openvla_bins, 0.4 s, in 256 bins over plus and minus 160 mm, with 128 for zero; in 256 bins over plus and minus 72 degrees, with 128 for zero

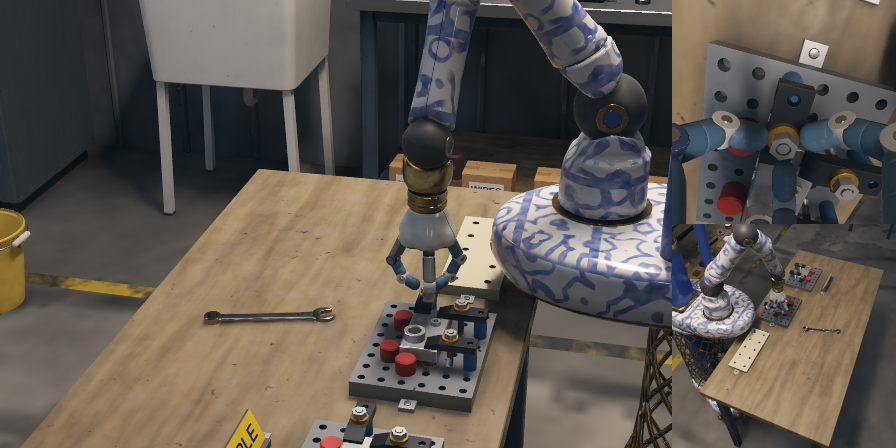R 143 106 1752, 3 89 45, 86 21 -47, 26, tips 0 -21 132, 18 10 133, -18 11 133. Base. Camera 944, -2 -90 -44

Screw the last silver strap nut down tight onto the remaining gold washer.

128 128 128 125 52 90 45 128 129 128 127 128 128 129 127 128 128 128 128
